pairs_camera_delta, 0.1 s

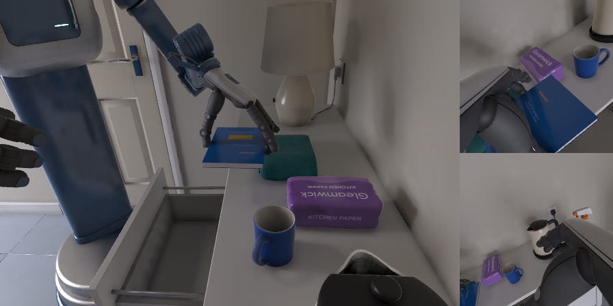R -275 -32 364, 63 23 74, 69 27 -67, 136, tips 21 -16 175, 30 148 177, 6 149 178, -18 150 173, -40 147 146. L 7 -22 755, -4 96 29, -94 -13 30, 136, tips 24 4 175, 34 -179 161, 5 -157 180, -31 -150 173, -49 -165 132. Camera 1281, -8 -87 -49

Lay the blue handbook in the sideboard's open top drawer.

R: position x=+0 y=+0 z=+0 rotation rx=+0.1 ry=+0.0 rz=-0.1 thumb thumb_x=+0 thumb_y=+0 thumb_z=+0 index index_x=+0 index_y=+0 index_z=+0 middle middle_x=+0 middle_y=+0 middle_z=+0 ring ring_x=+0 ring_y=+0 ring_z=+0 | L: position x=-42 y=+14 z=-20 rotation rx=+0.2 ry=-0.7 rz=+0.2 grip=-2 thumb thumb_x=-3 thumb_y=-18 thumb_z=+2 index index_x=+0 index_y=+0 index_z=+0 middle middle_x=+2 middle_y=+14 middle_z=+2 ring ring_x=+0 ring_y=+8 ring_z=+2 little little_x=+1 little_y=-2 little_z=-2
